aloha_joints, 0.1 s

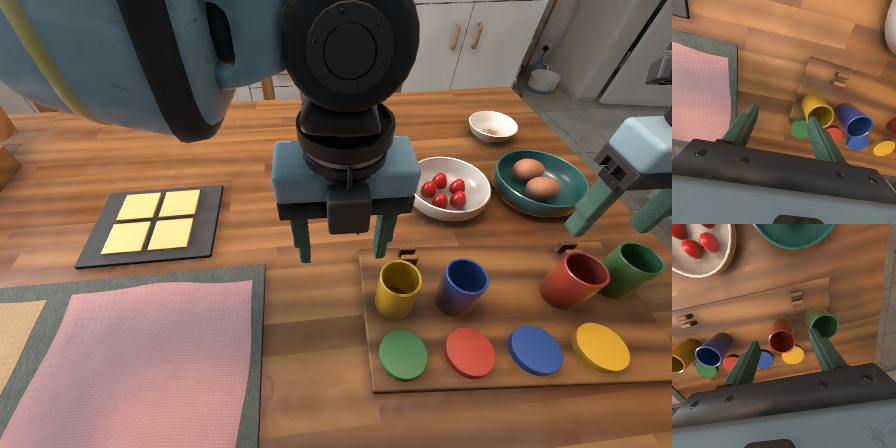R joints 138 63 -87 115 101 -100 49, 466 -312 135, 0 0 -100, 7 -100 0, 68. L joints 145 14 -93 104 108 -87 94, 431 -6 133, -1 0 -100, 8 -100 0, 68. Torso joints 259. Base. Head 0 50. Camera 236 0 404, 64 0 -77, 0 -100 0
[2.530, 0.237, -1.629, 1.822, 1.893, -1.511, 1.644, 0.62, 2.410, 1.101, -1.517, 2.011, 1.761, -1.750, 0.862, 0.61, 0.259, 0.000, 0.000, 0.000, 0.002, 0.871]

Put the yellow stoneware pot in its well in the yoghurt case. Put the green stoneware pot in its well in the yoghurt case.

[2.530, 0.238, -1.629, 1.823, 1.893, -1.510, 1.643, 0.62, 2.410, 1.099, -1.518, 2.011, 1.761, -1.751, 0.863, 0.61, 0.259, -0.001, -0.019, -0.010, 0.002, 0.871]
